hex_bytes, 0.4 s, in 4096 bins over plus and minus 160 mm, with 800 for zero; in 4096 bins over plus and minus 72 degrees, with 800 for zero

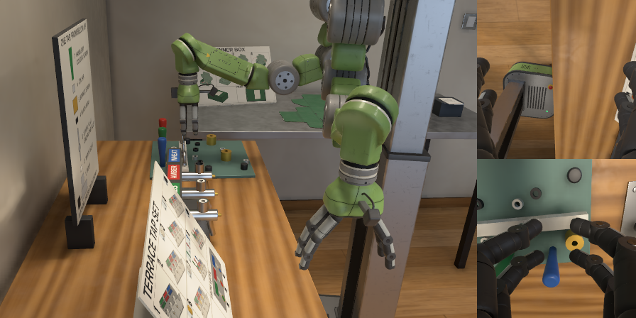R -134 500 1411, 4 100 1, 7 1 -100, 26, tips 18 -21 146, 18 21 146, -18 22 147, -18 -22 146. L 203 460 673, 0 100 0, -100 0 -7, 126, tips 18 74 147, 18 -74 147, -18 -74 147, -18 74 147. Base. Camera 648, 2 39 92, 100 -4 0

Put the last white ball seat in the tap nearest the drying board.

60E2D98457F07D86D9C92800800800800800800800800800800800800800800800800800800000800800800800800800800800800800800800800800800
